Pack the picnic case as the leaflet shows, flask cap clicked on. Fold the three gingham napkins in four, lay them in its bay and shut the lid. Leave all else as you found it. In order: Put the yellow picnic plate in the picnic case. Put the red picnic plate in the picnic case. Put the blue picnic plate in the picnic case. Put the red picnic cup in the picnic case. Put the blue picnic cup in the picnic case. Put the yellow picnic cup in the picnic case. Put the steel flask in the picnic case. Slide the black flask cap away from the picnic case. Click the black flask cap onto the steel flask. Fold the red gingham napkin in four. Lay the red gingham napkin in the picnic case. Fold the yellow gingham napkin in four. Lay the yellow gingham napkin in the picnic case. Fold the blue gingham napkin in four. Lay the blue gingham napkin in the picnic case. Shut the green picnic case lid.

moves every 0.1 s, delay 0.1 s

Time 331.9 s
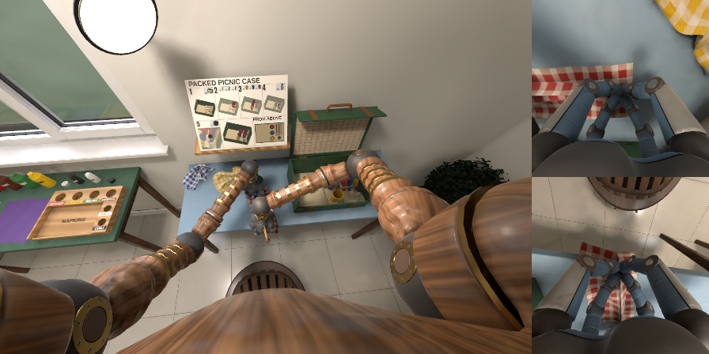C557 R498738324500600499414501551006t500487674i511497673m499513674r488501674e588620341 L484738377500600505414497550005t500514674i510503672m500489673r491499672e434662282

L499500499
hold
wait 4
R499501499 L499501499
R499503499500499500500 L498503498
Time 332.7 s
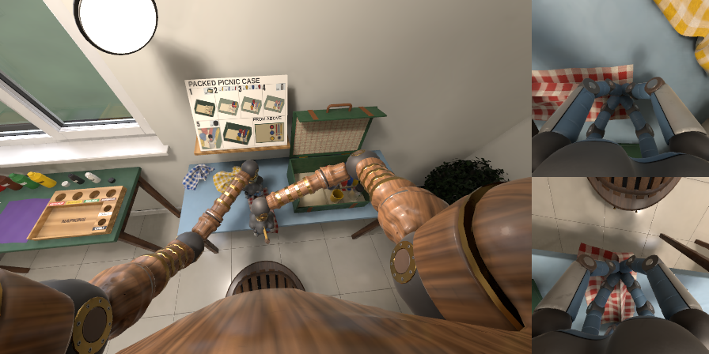C557 R498739324500600500414500551006t500487674i511497673m499513674r488501674e588621341 L484739377499600505414497550005t500514674i510503672m500489673r491499672e434662282

R499504498 L497504498500499500500
R499504498500499500500 L497503498
L498502499
L499500499
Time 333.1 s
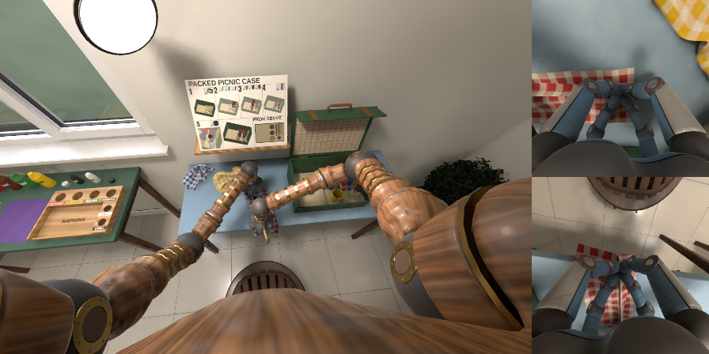C557 R497741324500600499413500550006t500487674i511497673m499513674r488501674e587621341 L483741377499600505413497550005t500514674i510503672m500489673r491499672e434662281

hold
hold
R500500499
hold
R500500499
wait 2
Rt500519487i474503480m501472479r528499479 Lt500481487i475497481m500527480r524501482
Rt500507495i489503492m501487491r513499491 Lt500493495i490497493m500512492r509501494
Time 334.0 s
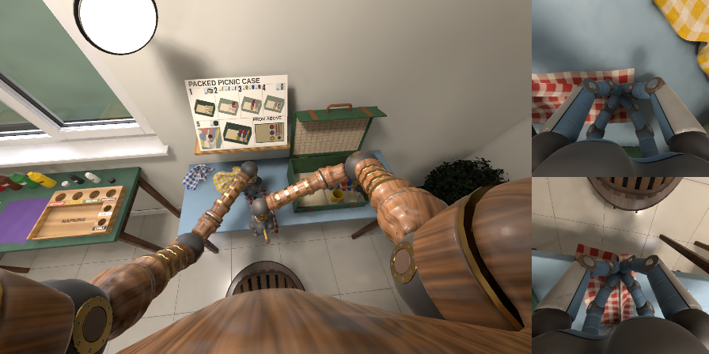C557 R497741324500600499413500550006t500487674i511497673m499513674r488501674e587622341 L483741377499600505413497550005t500514674i510503672m500489673r491499672e434662281

Rt500493502i508503503m501505502r494499502 Lt500507502i509497503m500493503r491501504
R500500499t500487504i516503507m501513505r487499505 Lt500512504i516497506m500486506r484501507
Rt500486505i518504508m501515506r484500506 Lt500512504i518496507m500484506r482501507
Rt500492503i512501505m500510504r489500504 Lt500507503i511499505m500489504r489500505
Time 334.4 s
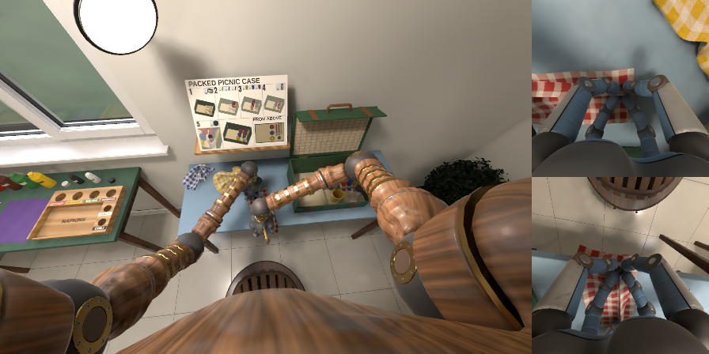C557 R497741323500600499413500550022t500478677i520500677m500520677r480500676e587622341 L483741377499600505413497550023t500522677i520501676m500480677r480500677e434662281

Rt500498501i504500501m500503501r496500502 Lt500501501i503500501m500496501r497500501
Rt500501500i500500499
Ri499500499r501500500 Lm500501500
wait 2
R500499499
Rt500499500r499500500 L499497499t500501500
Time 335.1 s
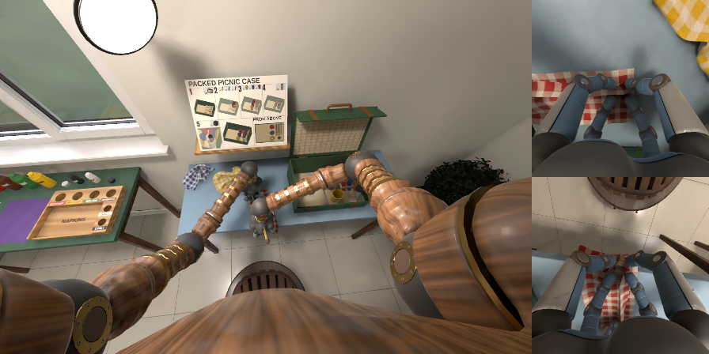C557 R497741324500600499413500550032t500474679i526500679m500526679r474500679e587622341 L483741377499600505413497550032t500526679i526500679m500474679r474500679e434662281

R500498499 L499492499
R500496499t500498500i502500500m500502500r498500500 L498487499500499499500i502500500m500498500r499500500
R499494500 L497483498500498499500t500501500
R499493500t500497500i503500500m500503500r497500500 L494481497500497499500m500499500
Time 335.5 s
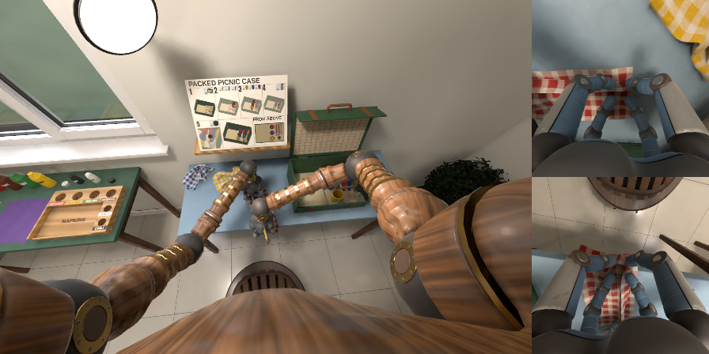C557 R497740324500600499413500550035t500473679i527500679m500527679r473500679e587621341 L482737377500600505413497549034t500527679i527500679m500473679r474500679e433662281

R499492500 L491481496500495499500
R498491501500500499500t500496500i505500500m500505500r496500500 L487482495501491498500
R498491501499500499500i504500500m500504500 L482485493502488496500
R498490501499500499500t500496500i505500500m500505500r495500500 L478488492502486496500
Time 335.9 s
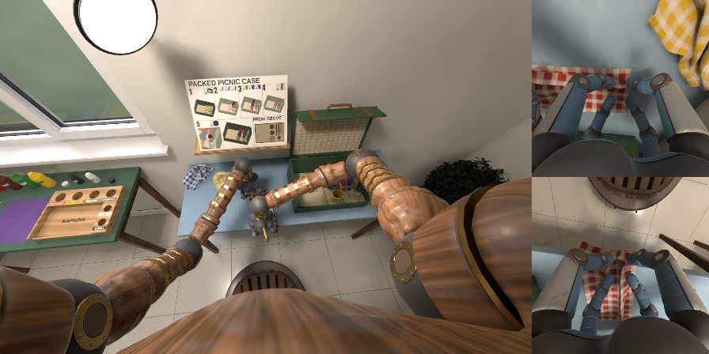C557 R497736324501600499413501550042t500469679i531500678m500531679r469500679e588620342 L478729375502600507408499539035t500527679i528500679m500473679r473500679e432664277

R498490502499500499500t500497500 L478489491502484496500
R498491502498500499500t500496500i504500500m500504500r495500500 L479489491502484495500
R498491502498500498500m500503500 L478490491502484496500
R498492504498500498500t500496500i504500500m500504500r496500500 L478490492501484496500
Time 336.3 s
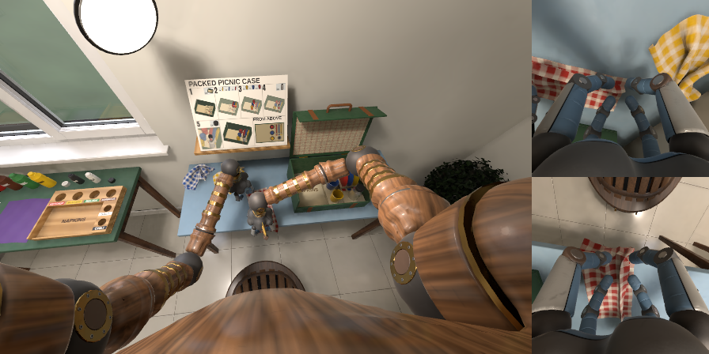C557 R496732325502600497413504550051t500465679i535500678m500535679r465500679e587618344 L468724372508599511401506516035t500527679i528500679m500473679r473500679e434667266

R497492504498500498500 L479489491501485496500
R497493504498500498500t500496500i504500500m500504500r496500500 L478490491502485496500
R497494504498499498500e490493506 L476491491502484496500
R497494505497499497500t500496500i504500500m500504500r496500500 L473492491501484497500t500503500i503500500m500496500r496500500
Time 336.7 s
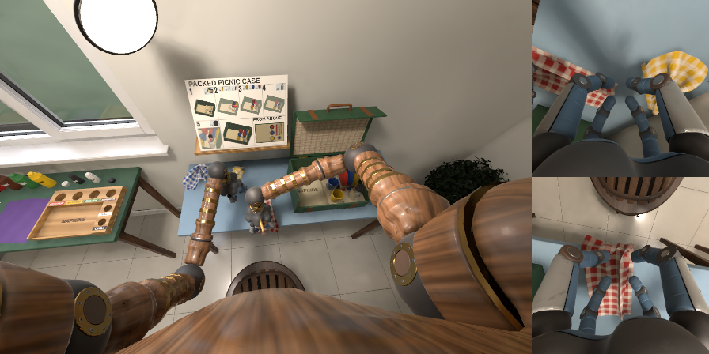C557 R495729327505600493414508550059t500460679i539500678m500539679r461500679e585616345 L458720369511598516401513492035t500527679i528500679m500473679r473500679e436669256

R496493505497500497500 L469494492501484498500
R496494505497500497500t500497500i504500500m500504500r496500500 L466497492500484498500t500504500i504500500m500495500r495500500
R497494505497500497500 L463499492500483498500t500505500i505500500m500495500r495500500
R497494505497500498500t500497500i503500500m500503500r497500500 L464500492499484499500r496500500
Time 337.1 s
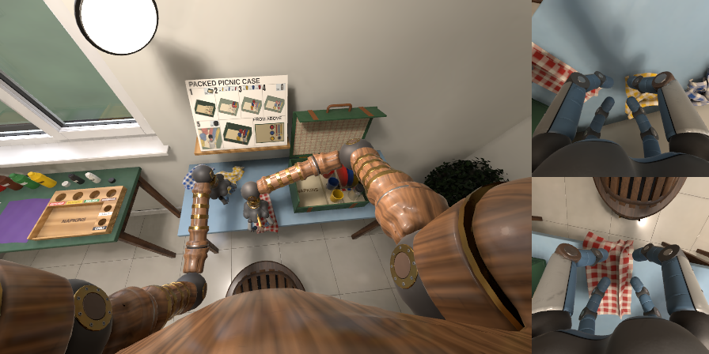C557 R494727330510599489414514548067t500457679i543500679m500543679r457500679e581614348 L444718366511597520407517468043t500531679i531500679m500469679r469500679e439670250

R497495504497500498500 L468499492499487500500t500505500i505500500m500495500r495500500
R497495503498500498500t500498500i503500500m500503500r498500500 L473499493500489500500i504500500r496500500
R498496503499500498500i502500500m500502500 L477500494500490500500t500504500i504500500m500496500r496500500
R499497502499500499500t500499500m500502500r498500500 L483499496499492500500t500503500i504500500m500496500r496500500
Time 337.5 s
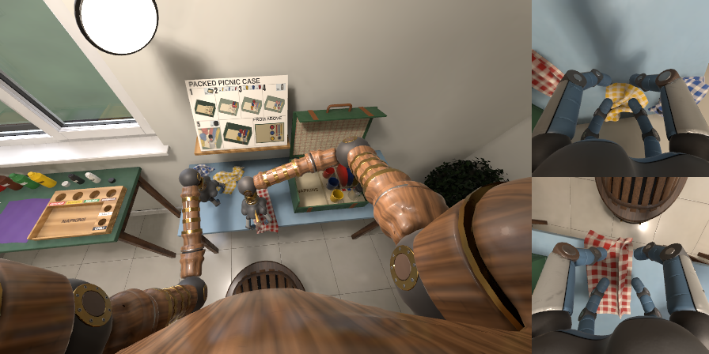C557 R493725332513598485414519548072t500454679i546500679m500546679r454500679e578612349 L430718363508597522415518450054t500537679i536500679m500464679r463500679e440671247

R499498501499500499500r499500500 L487499497500494500500
L492499498500497500500
hold
L500499499
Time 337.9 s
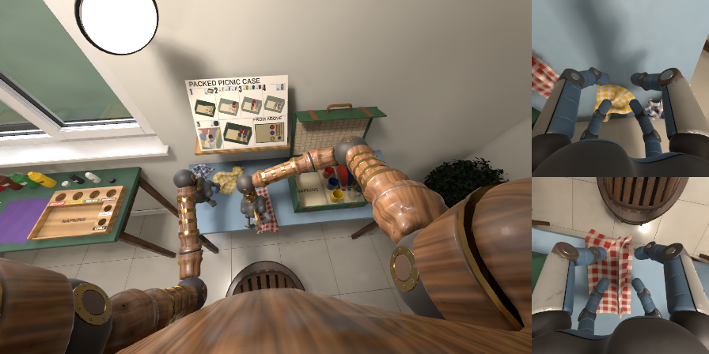C557 R492724333514598484414521548074t500453679i547500679m500547679r453500679e577612349 L425718362507597522420518444060t500539679i540500679m500460679r460500679e440671246

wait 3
L501499499
L502499499
hold
hold
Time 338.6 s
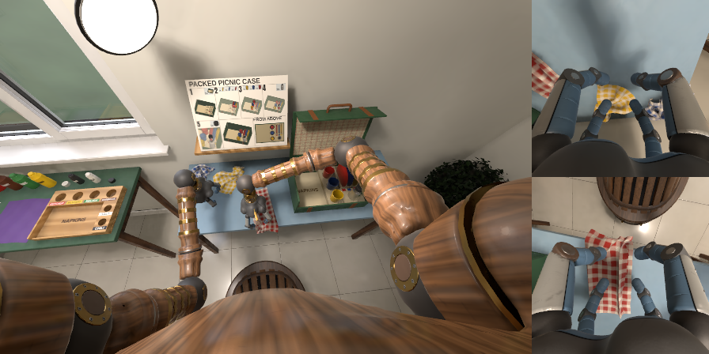C557 R492724333514598484415520548075t500453679i547500679m500547679r453500679e577612349 L425718362507597521419518444060t500539679i540500679m500460679r460500679e440671247

hold
Re503505497
Re508517489
Re511526483
Re510528480
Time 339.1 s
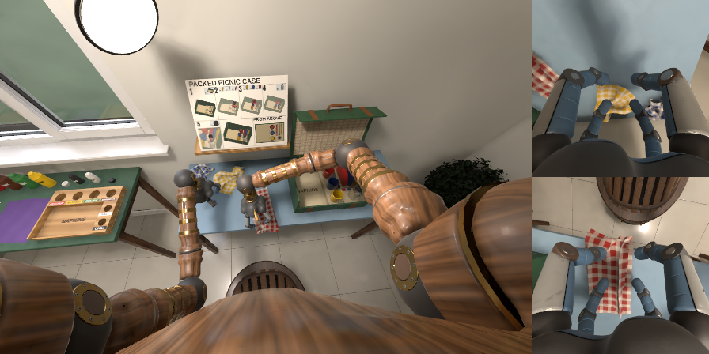C557 R492724333514598484414520548075t500453679i547500679m500547679r453500679e578615347 L426718362507597521419518444060t500539679i540500679m500460679r460500679e440671246

Re508528479
Re507527478
Re505527477
Re503526477
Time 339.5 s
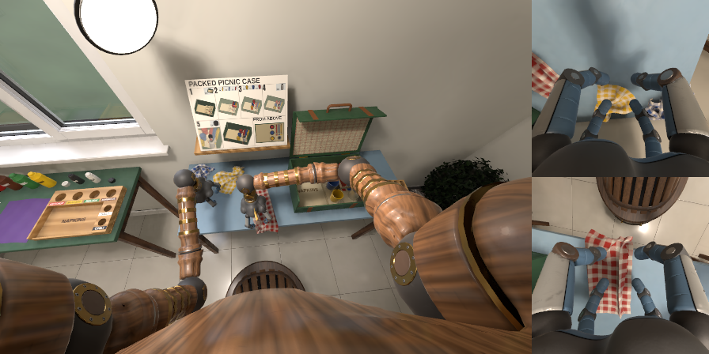C557 R492724333514598483414520548075t500453679i547500679m500547679r453500679e582628338 L425718362507597521419518444060t500539679i540500679m500460679r460500679e440671247

Re502525476
Re500524476
Re498523475
Re497523475
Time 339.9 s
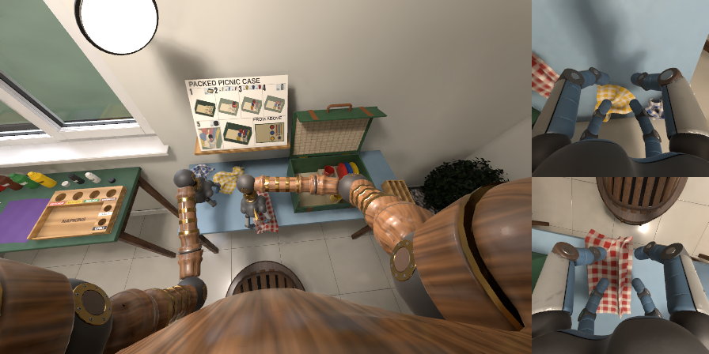C557 R492724333514598483414520548075t500453679i547500679m500547679r453500679e584639327 L425718362507597521419518444060t500539679i540500679m500460679r460500679e440671247

Re496522475
Re494521475
Re493519474
Re491518474
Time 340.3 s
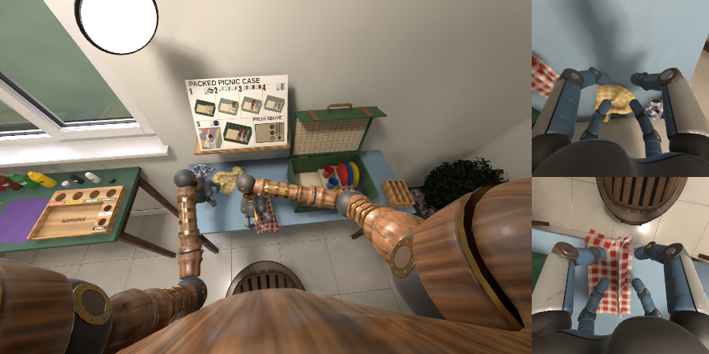C557 R492724333514598483415520548075t500453679i547500679m500547679r453500679e582649316 L425718362507597521419518444060t500539679i540500679m500460679r460500679e440671247

Re490518475
Re489517475
R500499499e488515476
Re487513476
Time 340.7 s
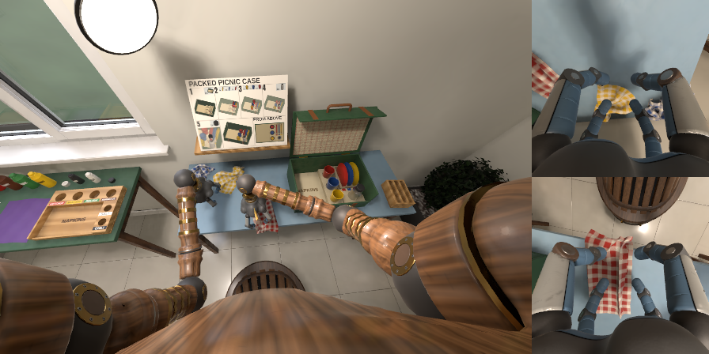C557 R492724333514598483415520548075t500453679i547500679m500547679r453500679e578657304 L425718362507597521419518444060t500539679i540500679m500460679r460500679e440671247

Re486513476
Re486512477
Re485510478
Re485509479
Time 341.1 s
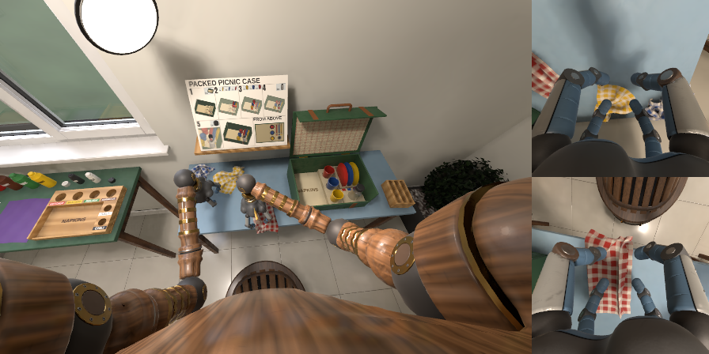C557 R492724333514598483414520548075t500453679i547500679m500547679r453500679e573663293 L425718362507597521419518444060t500539679i540500679m500460679r460500679e440671247

Re487507483
hold
L501499500
hold
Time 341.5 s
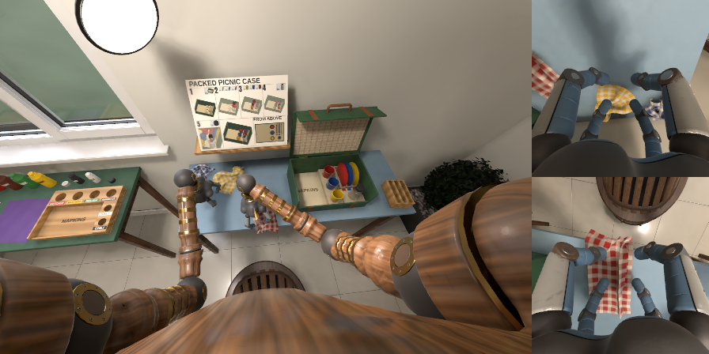C557 R492724333514598483415520548075t500453679i547500679m500547679r453500679e568666285 L426718363507597521419518444060t500539679i540500679m500460679r460500679e440671247

hold
hold
hold
R500500499
R498500498
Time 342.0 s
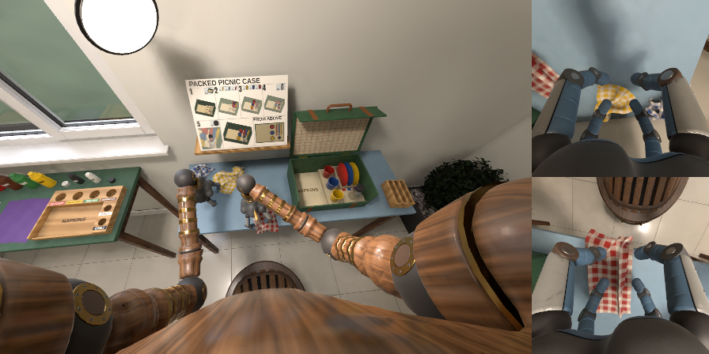C557 R492724333514598484415520548075t500453679i547500679m500547679r453500679e568666285 L426718363507597521419518444060t500539679i540500679m500460679r460500679e440671247

R496500498501500501500e496501498
R494500498502501501500e495501496
R492500497502501501500e495501497
R491500498502501501500e495501497
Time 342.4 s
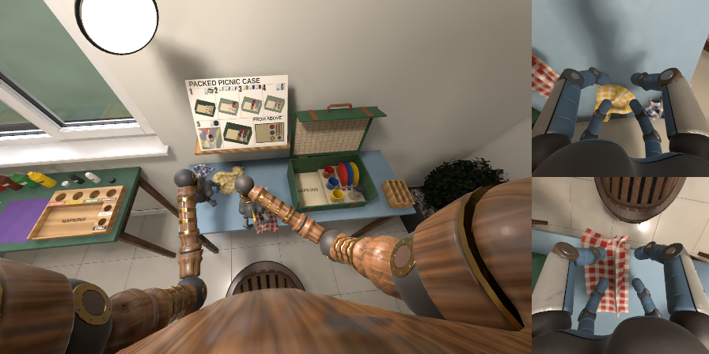C557 R490724333513598485415519549075t500453679i547500679m500547679r453500679e566666284 L426718363507597521419518444060t500539679i540500679m500460679r460500679e440671247

R489500497502502502500e494501496
R487500496503502502500e493502495
R486500495504502502500e493502494
R485501494504502502500e492502492
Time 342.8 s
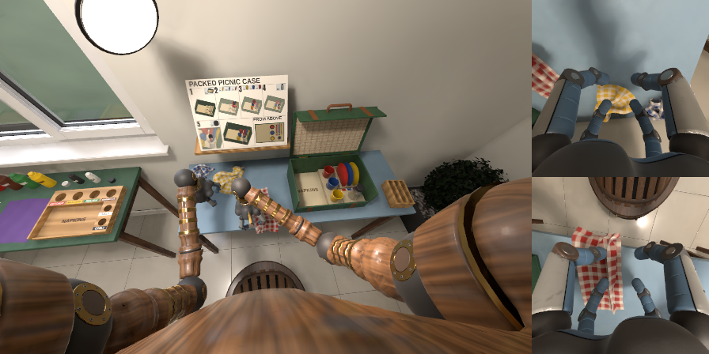C557 R484725332511599488416515552075t500453679i547500679m500547679r453500679e563667282 L426718363507597521419518444060t500539679i540500679m500460679r460500679e440671247

R484501494504502503500e491502491
R483501493504503503500e491503490
R483501493505503503500e491503489
R482502491505503503500e491502488
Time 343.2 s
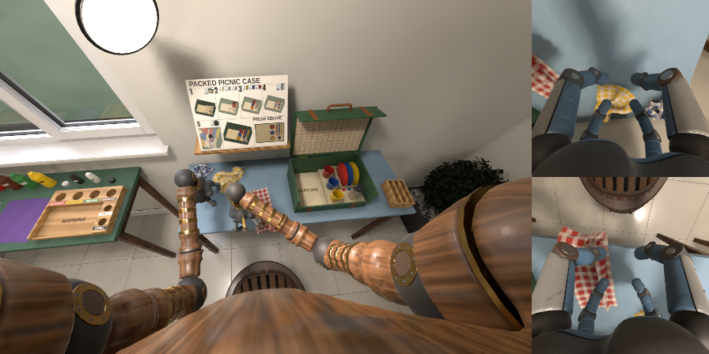C557 R477725330507600494417509556075t500453679i547500679m500547679r453500679e559668278 L426718363507597521419518444060t500539679i540500679m500460679r460500679e440671247

R482502489504503503500e491502486
R483503489505503503500e491503485
R483503488505504503500e492503483
R484503487505504503500e493502482
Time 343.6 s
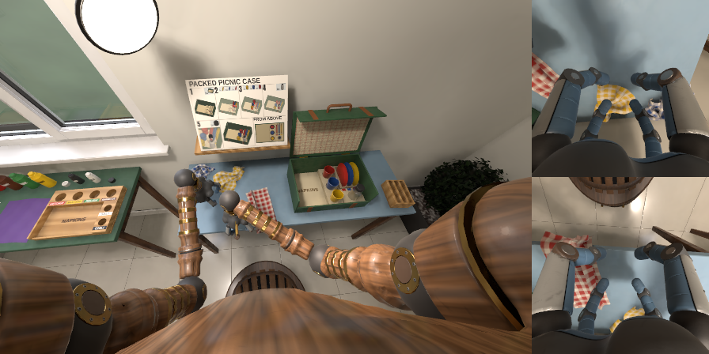C557 R468727326503600500420502560075t500453679i547500679m500547679r453500679e555669272 L426718363507597521419518444060t500539679i540500679m500460679r460500679e440671247

R485504485505503503500e494502481
R486505485505503503500e495502480
R488506484505504503500
R490506483506504503500
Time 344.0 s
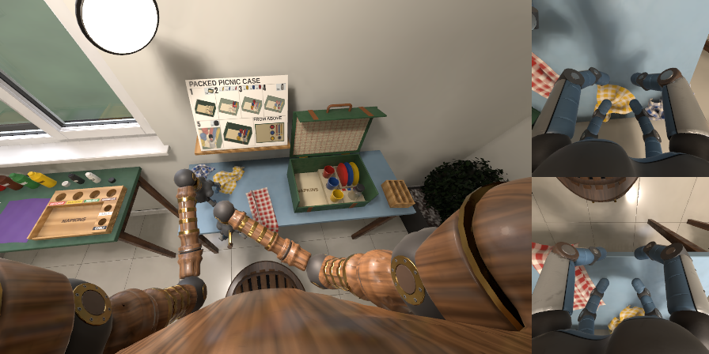C557 R462729321499600507423495564075t500453679i547500679m500547679r453500679e552670264 L426718363507597521419518444060t500539679i540500679m500460679r460500679e440671247

R492506483506504503500
R494507481505504502500
R497508481505503502500e503501478
R500509482506503502500e506501477
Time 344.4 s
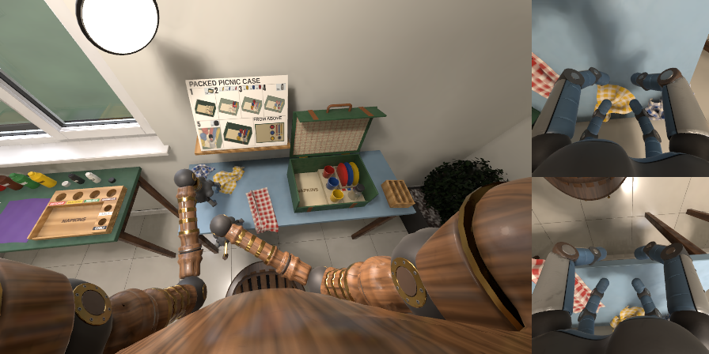C557 R457732313496599515428487568075t500453679i547500679m500547679r453500679e552671254 L426718363507597521419518444060t500539679i540500679m500460679r460500679e440671248

R502510480506503502500e509500475
R505510481506503501500e510499477
R508510482507503501500e511499479
R510511483507503500500e513499480
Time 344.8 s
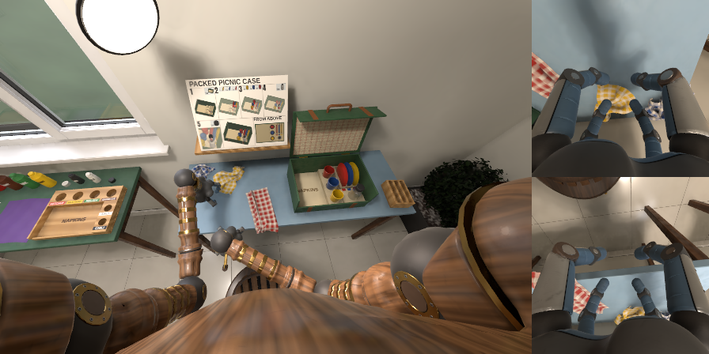C557 R458736306495597523431480570075t500453679i547500679m500547679r453500679e555671244 L426718363507597521419518444060t500539679i540500679m500460679r460500679e440671248

R513511484506502500500e514498481
R515511485506501500500e517497482
R517510486507501500500e519497483
R518509487508501500500e520497485
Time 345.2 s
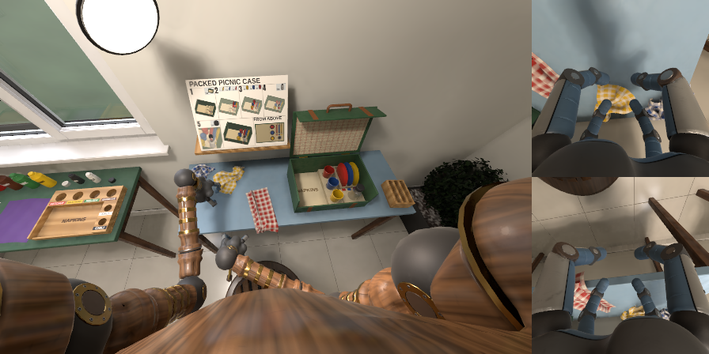C557 R464742299496594534434472569075t500453679i547500679m500547679r453500679e562670235 L426718363507597521419518444060t500539679i540500679m500460679r460500679e440671248

R520509489507500500500e521496487
R522509490507500500500e522496488
R523508492508500499500e522496490
R523507494508499499500e522496492
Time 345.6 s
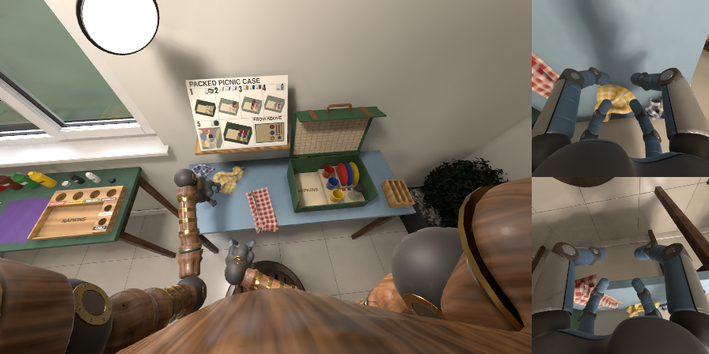C557 R472745295496590542434466567075t500453679i547500679m500547679r453500679e571668229 L426718363507597521419518444060t500539679i540500679m500460679r460500679e440671248

R523506496508498499500e523495494
R524505497508498499500e524495496
R524504499507497500500e524494497
R523504500507497500500e524494498
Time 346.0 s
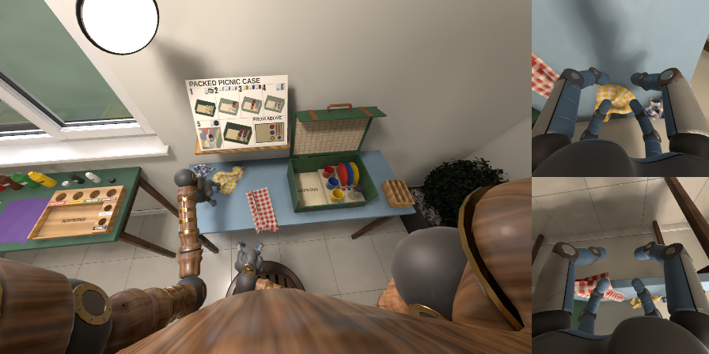C557 R483748294496584554431458560075t500453679i547500679m500547679r453500679e581666226 L426718363507597521419518444060t500539679i540500679m500460679r460500679e439671248

R522503502508497499500e522494500
R522502503508497499500e522494502
R521501503507497500500e522494503
R519500505507496500500e521495504
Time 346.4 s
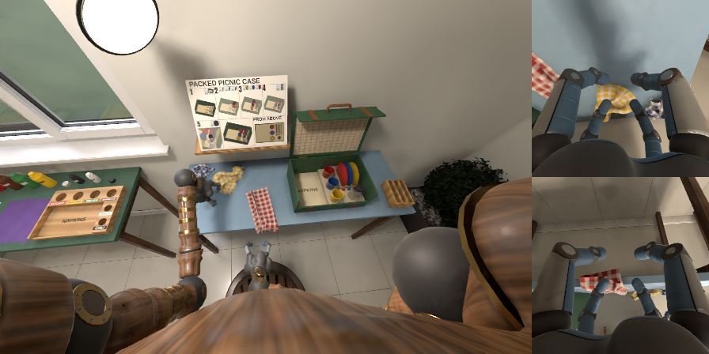C557 R492749296494578562429453552075t500453679i547500679m500547679r453500679e592663226 L425718363507597521419518444060t500539679i540500679m500460679r460500679e439671248

R518499505506496499500e520494504
R517498506506496499500e518494505 L500499499
R516498506506496500500e518494506
R514498506506496500500e516495506
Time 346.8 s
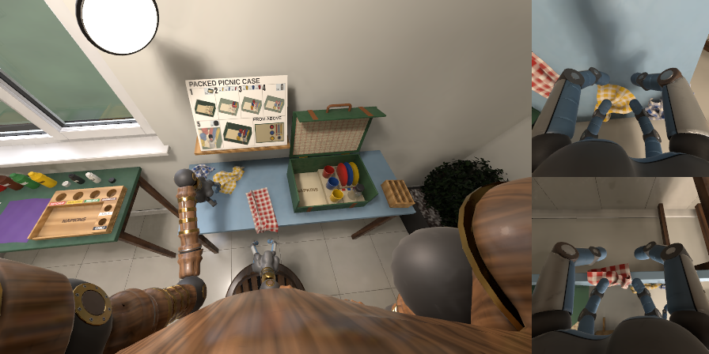C557 R500749299490572569425449542075t500453679i547500679m500547679r453500679e601661227 L425718363507597521419518444060t500539679i540500679m500460679r460500679e439671248

R513498506505496500500e514495506
R510497506505496500500e513496506
R510497506505497500500e511496506
R509497505504497500500e510496506
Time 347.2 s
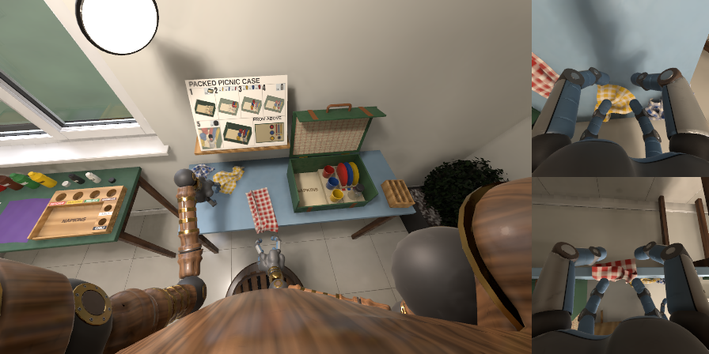C557 R505748302486567573423446534075t500453679i547500679m500547679r453500679e608658230 L425718363507597521419518444060t500539679i540500679m500460679r460500679e439671248

R507497505503497500500e509497506
R505498504503498500500e507498505
R505498503503498500500e505498504
R504498502e505498503
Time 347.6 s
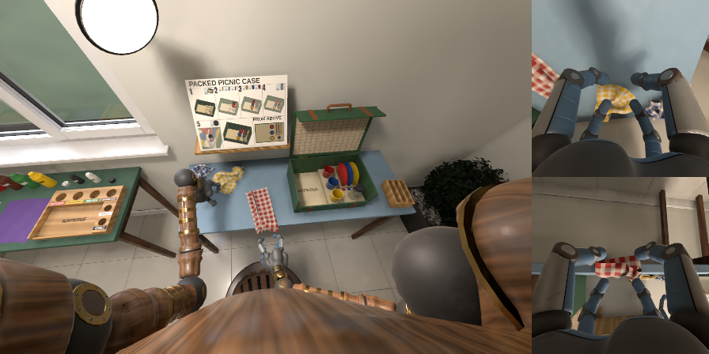C557 R508746305482563576422444528075t500453679i547500679m500547679r453500679e612657232 L425718363507597521419518444060t500539679i540500679m500460679r460500679e439671248

R502499501501499500500
R501499501
hold
hold
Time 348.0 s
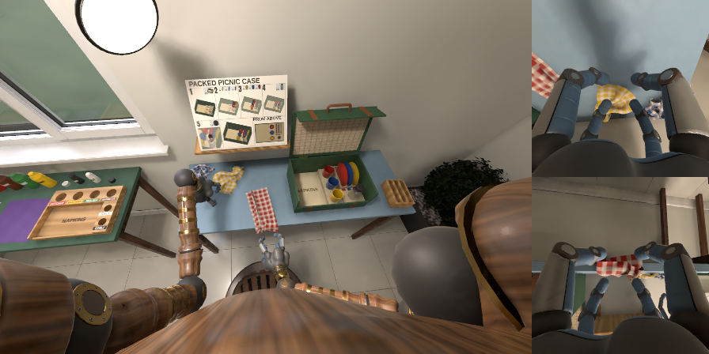C557 R509746305481562576421444526075t500453679i547500679m500547679r453500679e613656233 L425718363507597521419518444060t500539679i540500679m500460679r460500679e439671248

R500500500502500500500t500499500i501500500
R499500501503500501500t500494500i506500500m500506500r494500500
R499501502505500501500t500488500i512500500m500511500r488500500
R500503502507501501500t500484500i516500500m500516500r484500500
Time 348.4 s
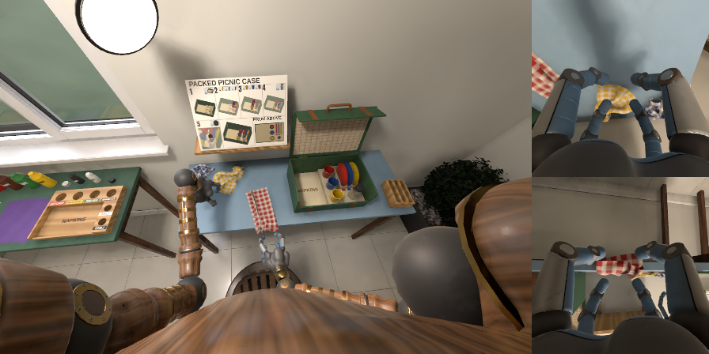C557 R509746306481559578422443524081t500450679i550500679m500550679r450500679e613656233 L425718363507597521419518444060t500539679i540500679m500460679r460500679e439671248

R500503503508501502500i513500500r487500500
R500503504509501502500
R500504506511501502500
R499505507513501503500
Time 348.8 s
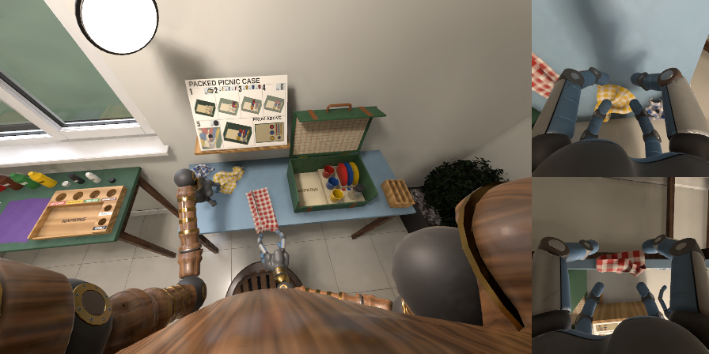C557 R509747308481550585423439518108t500436679i564500679m500563679r436500679e610658234 L425718363507597521419518444060t500539679i540500679m500460679r460500679e439671248

R499505506514501503500m500501500
R499505507513501503500
R499505508513501503500
R498505511513501503500
